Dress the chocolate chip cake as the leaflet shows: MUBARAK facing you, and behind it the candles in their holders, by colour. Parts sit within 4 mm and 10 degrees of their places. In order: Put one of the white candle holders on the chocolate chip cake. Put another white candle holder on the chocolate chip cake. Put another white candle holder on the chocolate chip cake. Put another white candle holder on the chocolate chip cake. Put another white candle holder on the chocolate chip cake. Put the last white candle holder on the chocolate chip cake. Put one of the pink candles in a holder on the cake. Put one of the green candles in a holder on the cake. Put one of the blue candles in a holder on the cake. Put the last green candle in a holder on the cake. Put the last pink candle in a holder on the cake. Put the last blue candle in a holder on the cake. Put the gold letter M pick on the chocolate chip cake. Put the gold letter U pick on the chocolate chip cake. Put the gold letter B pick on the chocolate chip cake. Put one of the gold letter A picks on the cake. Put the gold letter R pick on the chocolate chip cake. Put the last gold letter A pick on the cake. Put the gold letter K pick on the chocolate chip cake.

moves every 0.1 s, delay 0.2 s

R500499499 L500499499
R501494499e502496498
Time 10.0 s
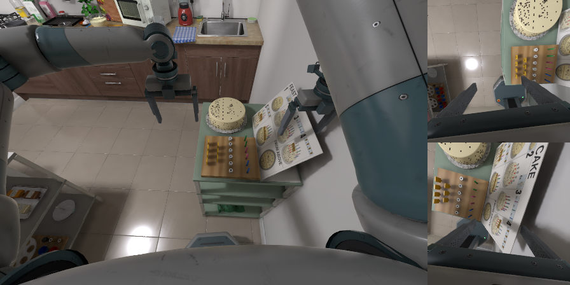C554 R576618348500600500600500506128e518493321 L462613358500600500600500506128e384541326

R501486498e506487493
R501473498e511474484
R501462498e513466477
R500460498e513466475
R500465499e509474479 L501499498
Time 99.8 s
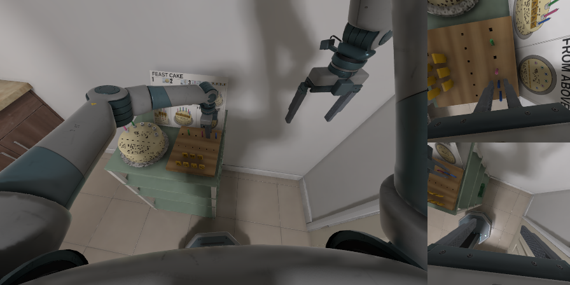C554 R576601347500600499600500506128e526476309 L489670386500600500516500599028e423578337

hold
L500497499
L500489499
L499479499
L497464499e492479503
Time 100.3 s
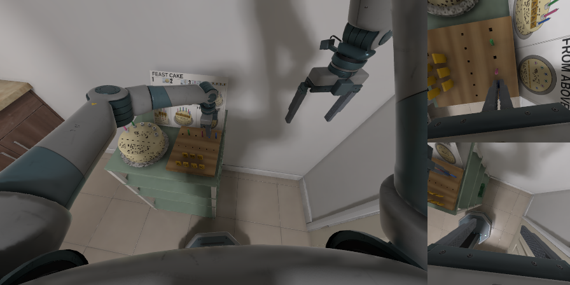C554 R576601347500600499600500506128e526476309 L489669386500600500516500599006e424578337

L493453499e489472504
L482445500e479467502
L470444501e471469499
L456450503e462472495
L446458504e456476491
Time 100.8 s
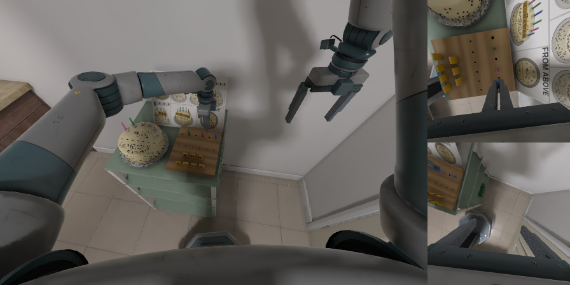C554 R576601347500600499600500506128e526476309 L486653386500600501516499599006e419569338

L439467505e454481488
L435475505e453486485
L433481506e457490485
L431486505e459493484
L431490506e459495481
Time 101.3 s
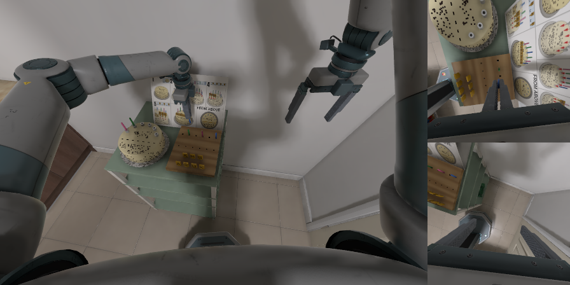C554 R576601347500600499600500506128e526476309 L463638388500600500516500599006e400559334

Re500502503 L430494506e462497481
L430498506
L430500506
L431505506
L432508505
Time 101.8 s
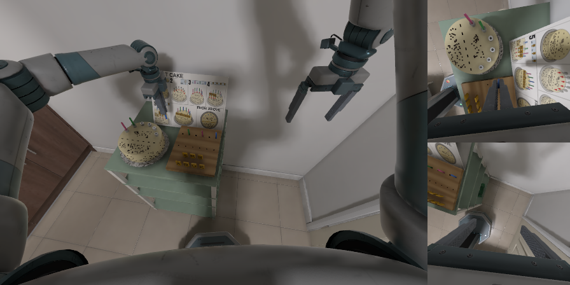C554 R576600347500600500600500506128e526476309 L434634391500600500516500599006e382556326

L435512505e480506486
L440514505
L454516504
L470516502
L485512500
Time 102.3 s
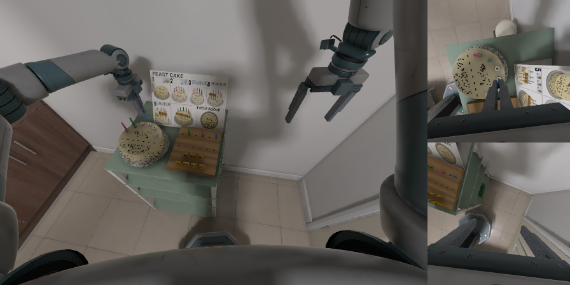C554 R576601347500600500600500506128e527476309 L406639394500600500516500599006e371558318

hold
L500500499
hold
hold
hold
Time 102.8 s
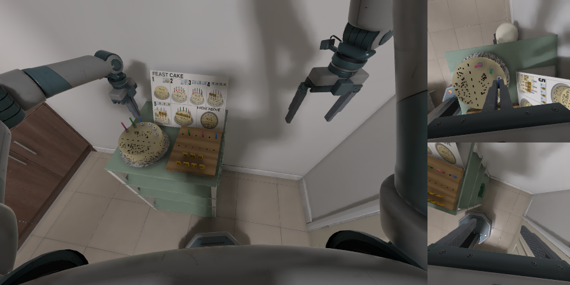C554 R576601347500600499600500506128e527476309 L400644395500600500516500599006e369561316

hold
L502498499
L503498499
hold
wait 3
L501500499
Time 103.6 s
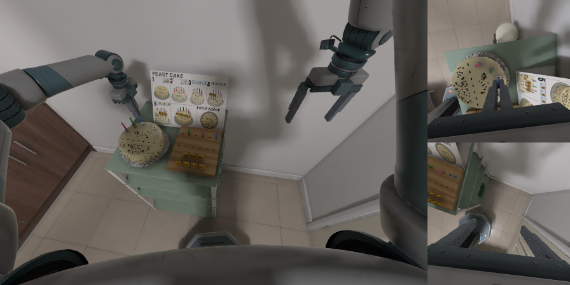C554 R576601347500600499600500506128e526476309 L401643395500600500516500599006e369561316

L500502499
L500504499
L500505499
L501505499
L501505499
L501505499
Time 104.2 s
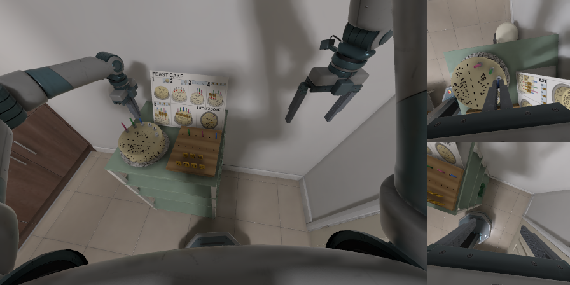C554 R576601347500600499600500506128e527476309 L400645395500600500516500599006e370561316

L501505499
L501505499
L501504499
L501504499
L501504499
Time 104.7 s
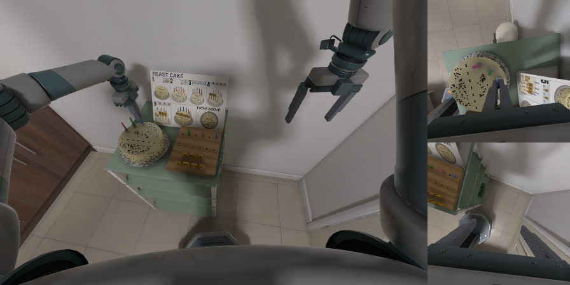C554 R576601347500600499600500506128e526476309 L400648395500600500516500599006e370563316

L501504499
hold
hold
L501500498500500500522
hold
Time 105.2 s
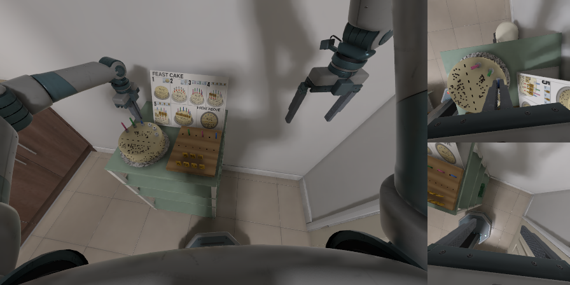C554 R576601347500600500600500506128e526476309 L400649395500600500516500599006e370564317

hold
hold
L501497499
L501489499
L502480499
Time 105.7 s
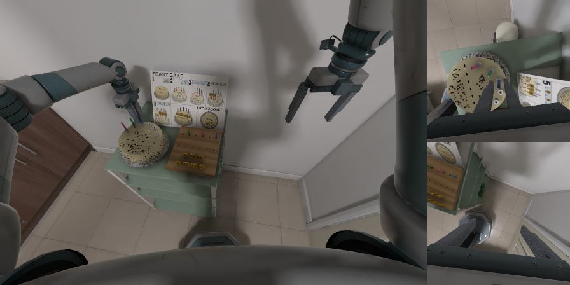C554 R576601347500600499600500506128e527476309 L400650395500600500516500599028e370564316

L504472498
L510470498e503484504
L523476497
L538486496
L553496495
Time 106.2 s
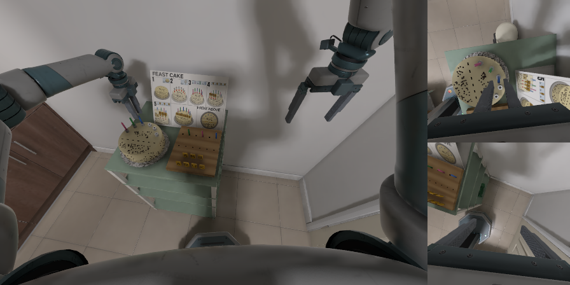C554 R576601347500600499600500506128e527476309 L402641395500600500516500599028e369561316

L561504494
L564510494e530506520
L564515494e533508521
L563517494e535511520
L563519493e537512520
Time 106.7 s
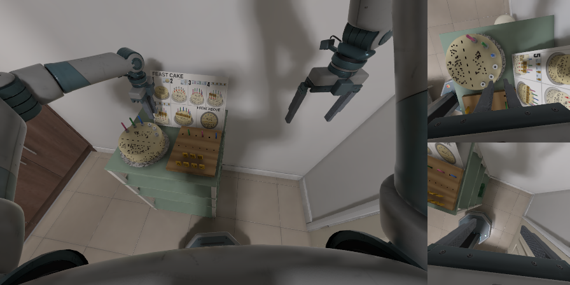C554 R576601347500600499600500506128e526476309 L424642393500600500516500599028e376560322

L561522493
L560525494
L556528495
L549528495
L536526496
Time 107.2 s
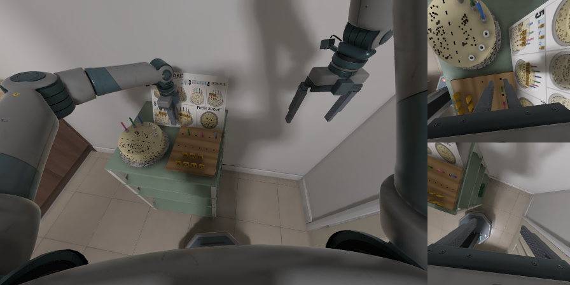C554 R576601347500600499600500506128e526476309 L449651391500600500516500599028e391564330

L523522497
L512513498
hold
hold
hold
